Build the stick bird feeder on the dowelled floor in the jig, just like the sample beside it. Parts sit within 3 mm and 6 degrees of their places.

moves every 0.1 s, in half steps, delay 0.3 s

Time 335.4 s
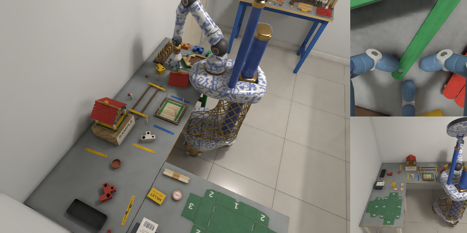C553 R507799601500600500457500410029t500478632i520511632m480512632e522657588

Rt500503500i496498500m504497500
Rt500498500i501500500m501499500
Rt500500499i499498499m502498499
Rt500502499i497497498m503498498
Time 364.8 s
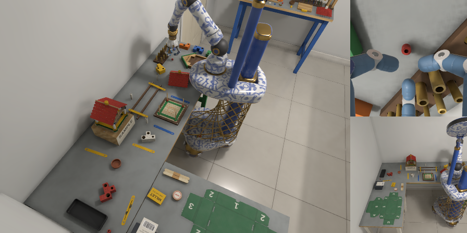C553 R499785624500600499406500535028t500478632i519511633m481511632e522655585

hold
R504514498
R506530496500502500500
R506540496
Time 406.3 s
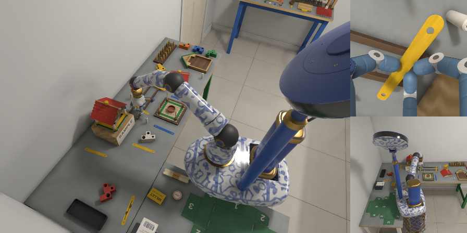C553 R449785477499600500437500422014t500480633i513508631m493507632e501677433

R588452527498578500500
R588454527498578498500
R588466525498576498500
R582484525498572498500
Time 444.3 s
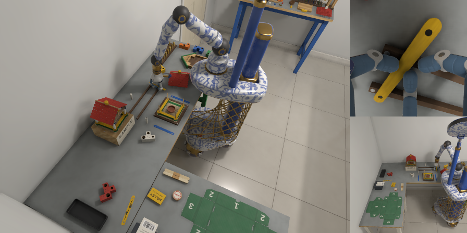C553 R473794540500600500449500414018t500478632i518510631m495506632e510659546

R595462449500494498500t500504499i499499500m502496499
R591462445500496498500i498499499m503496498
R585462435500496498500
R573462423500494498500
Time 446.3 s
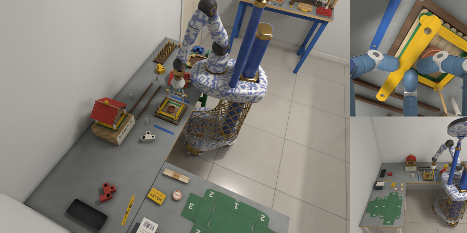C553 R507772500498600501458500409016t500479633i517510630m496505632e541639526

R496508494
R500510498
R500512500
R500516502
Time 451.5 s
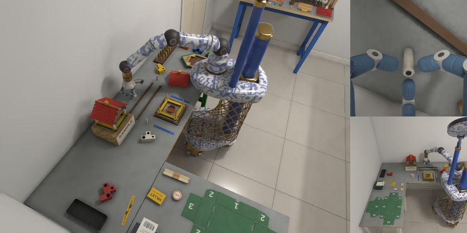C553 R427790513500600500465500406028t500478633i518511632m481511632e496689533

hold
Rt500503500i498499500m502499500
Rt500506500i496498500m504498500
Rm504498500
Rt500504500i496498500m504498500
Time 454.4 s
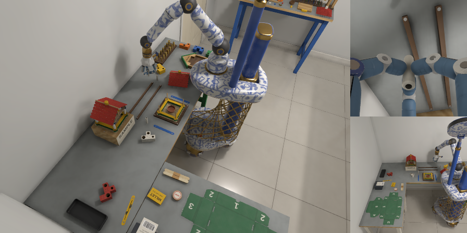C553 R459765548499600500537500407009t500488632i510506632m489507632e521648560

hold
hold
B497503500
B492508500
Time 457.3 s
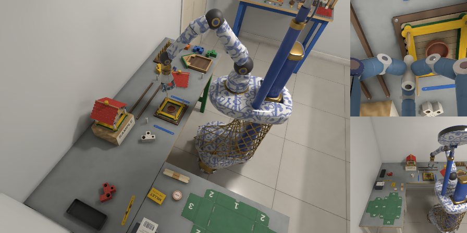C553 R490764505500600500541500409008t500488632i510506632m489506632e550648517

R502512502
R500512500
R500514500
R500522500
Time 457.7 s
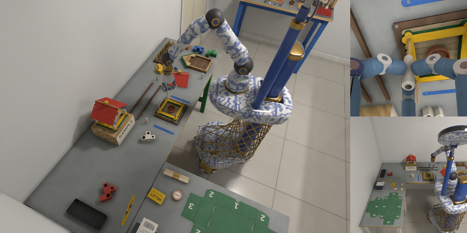C553 R491767507499600501542501409008t500488632i510506632m489506632e550648517

R500532500
R500540500
R500546500
R500546500
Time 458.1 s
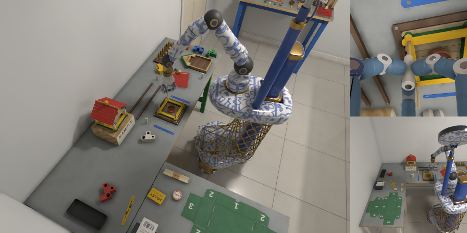C553 R491771507499600501541501409008t500488632i510506632m489506632e547651517

R500542500
R500532500
R500522500
R502512500
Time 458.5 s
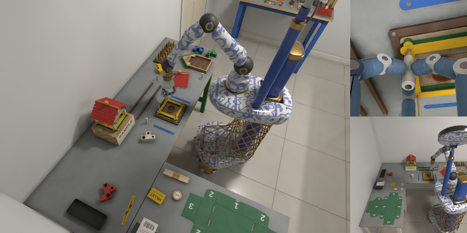C553 R491781507499600501542501409008t500488632i510506632m489506632e542656517

R500504500
hold
Ri497497498m505498497
Rt500502499i497498499m504498498
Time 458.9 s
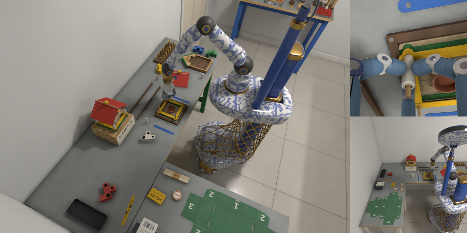C553 R491785507499600501542501409008t500488632i510506632m489506632e540658517

Rt500501499i499499499m501499499
R500498500t500499500i500501500m499500500
R500496500t500499500i501501500m498500500
R500492500t500498500i501501500m498501500
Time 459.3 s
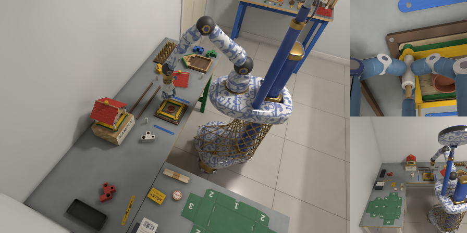C553 R491785507499600501542501409008t500488632i510506632m489507632e540658517

R500474500t500497500i502501500m498501500
R500450498t500494500i505503500m495503500
R494428490t500493500i507504500m495503500
R484418478500502500500t500494500
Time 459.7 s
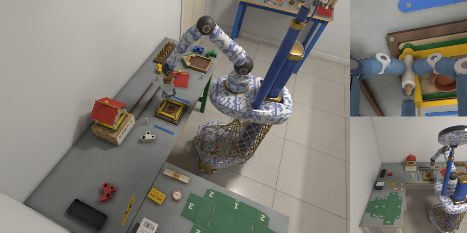C553 R491784507499600501542501409012t500486633i512507632m487507632e541656517

R467440452498504500500
R453472431498504498500m499501500
R443496419500504498500
R441506415500504500500
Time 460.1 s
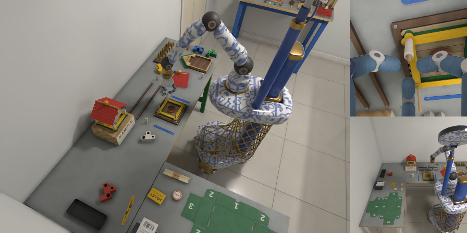C553 R488769504498600501540501409026t500479633i518511632m482510632e547650515

R443510415500504500500
R441512417498504500500
R441512417498504500500
R443514419
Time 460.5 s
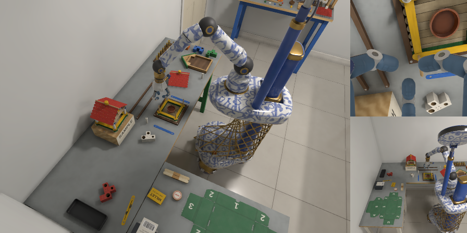C553 R476768487500600500538501407028t500478633i519511633m481511632e538659506

R447528425500504502500
R453544435500504502500
R471552458500504502500
R488548482
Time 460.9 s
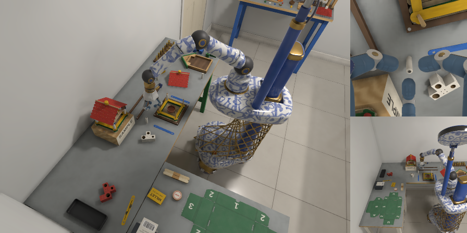C553 R465770471500600500536500407028t500478633i519511633m481511632e532669498

R496528496
hold
R500500502498500500500
hold
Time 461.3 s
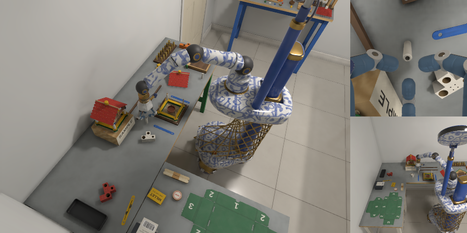C553 R459781461500600501534501406028t500478633i519511633m481511632e526683491

hold
R500516500
R500532500
R498542500
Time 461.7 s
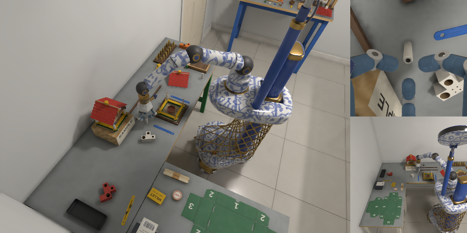C553 R458781462500600500533500406028t500478633i519511633m481511632e526683491

R498542502
R500536502
R500526500
R500512500
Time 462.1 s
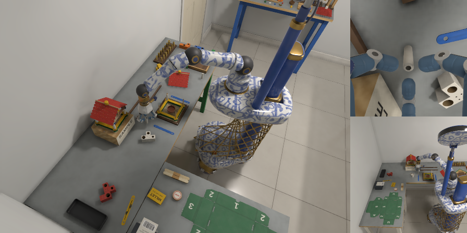C553 R458788462500600500534500406028t500478633i519511633m481511632e524688491

R502504500
hold
hold
Rt500504500i498499500m502499500
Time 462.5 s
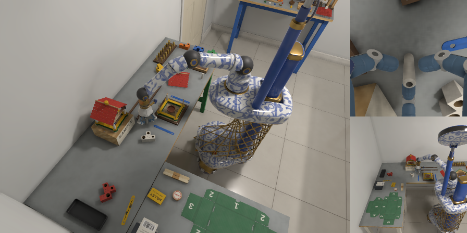C553 R458793462500600500534500406028t500478633i519511633m481511632e524691490

Rt500506500i496497500m504498500
Rm504498500
Rt500504500i496497500m504498500
Rt500504500i496498500m504497500
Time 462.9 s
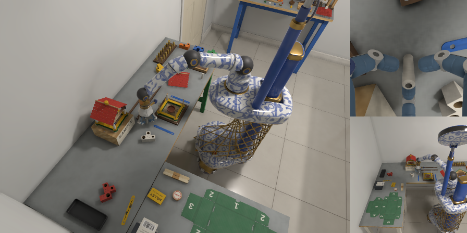C553 R458793462500600500534500406025t500480633i518511633m482510632e524690490

Rt500504500i495498500m504497500
Rt500504500i495498500m504497500
Rt500499500i499500500m501500500
Rt500501498i497498497m503499497
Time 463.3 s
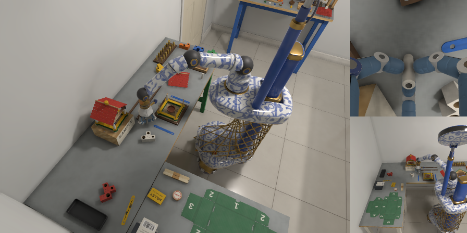C553 R458793462500600500534500406014t500486633i513507633m487507633e524690490

Rt500503497i496497496m505498496
R500498500
R500492500m503498498
R500484500
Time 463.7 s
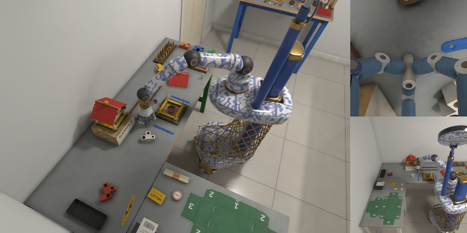C553 R458793462500600500534500406011t500487632i511506632m489507632e524690490

R500466500
R506450500m503497499
R534442496
R566442493
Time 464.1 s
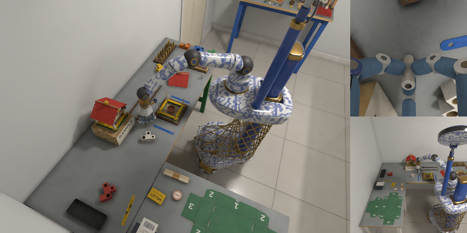C553 R458791462500600500534500406009t500487632i511506632m490506631e524689491

R588454499
R598468511
R596474529
R593474547e554424523
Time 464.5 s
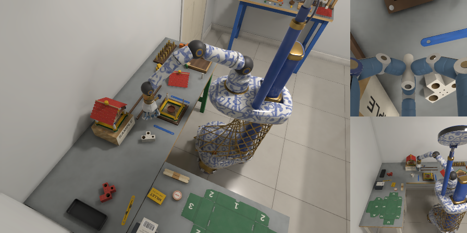C553 R470778461499600499533500406009t500487632i511506632m490506632e531671493

R589474559
R585476563
R581476569
R577476571
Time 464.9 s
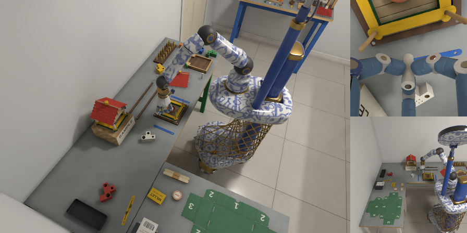C553 R490772469499600499533500406009t500487632i511506632m490506632e543654498

R577476571
R575476567
R563480557
R545486541m502497497
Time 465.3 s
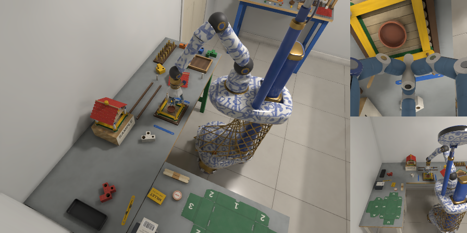C553 R504768482499600499533499406009t500487632i511506632m490506632e553645504

R522494522
hold
R500500502
hold
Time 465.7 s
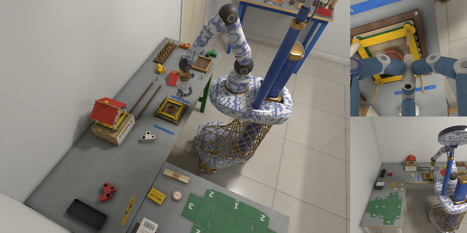C553 R516764492499600499533499406009t500487632i511506632m490506632e564638509

hold
hold
R506508504504500500500
R510516510508500500500
R508516508
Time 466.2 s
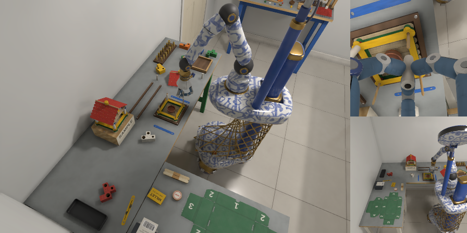C553 R517764493500600499533499406009t500487632i511506632m489505631e565638509

R502512502
R500512500
R500514500
R500522500
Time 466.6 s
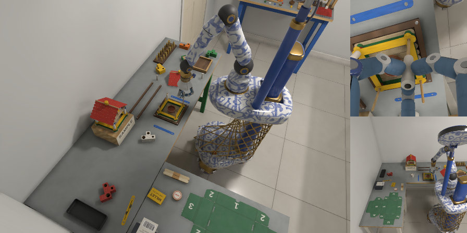C553 R518767494500600503533502406009t500487632i511506632m489505631e563638508

R500532500
R500542500
R500546500
R500544500
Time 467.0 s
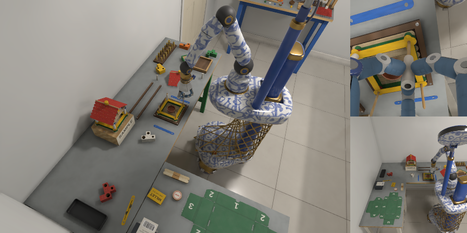C553 R518771494500600503533502406009t500487632i511506632m489505631e559641507

R500540500
R500534500
R500524500
R500512500
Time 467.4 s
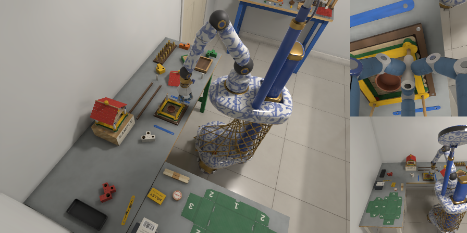C553 R518781494501600503533502406009t500487632i511506632m489505631e552646505

hold
hold
hold
R500498500t500502499i498499499m502498499
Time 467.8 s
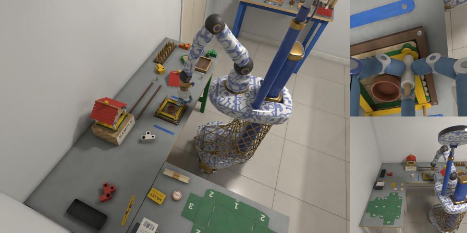C553 R518785494500600503533502406009t500487632i511506631m489505631e549648504

Rt500501500i499500500m501499500
R500496500t500499500i501500500m499500500
R500492500t500498500i501501500m499501500
R500472500i502501499m498501499
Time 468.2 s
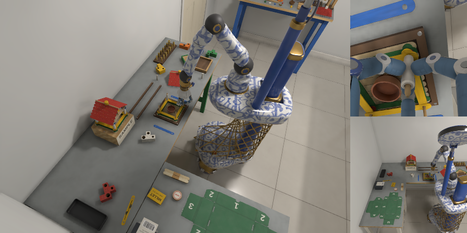C553 R518785494500600503533502406009t500487632i511506631m489505631e549648504

R500450502500502500500t500498500i502501500m498501500
R496430508500508502500t500494500i505503500m495503500
R486424520500514500500t500494500i506504501m494504501
R469446544500524500500
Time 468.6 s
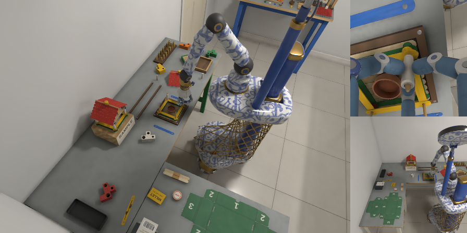C553 R518782494500600503533503406012t500485632i512506632m488506632e551646505

R449476569498532500500t500498501
R441502583498534500500
R439514585500536500500t500499500
R441520583500536500500
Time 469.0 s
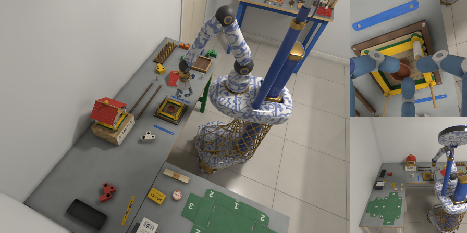C553 R514768501499600503520503402026t500479632i518510632m482510632e560640512

R441520583500536502500m500501500
R441520585500536502500
R441518585500534502500
R441518585500534502500
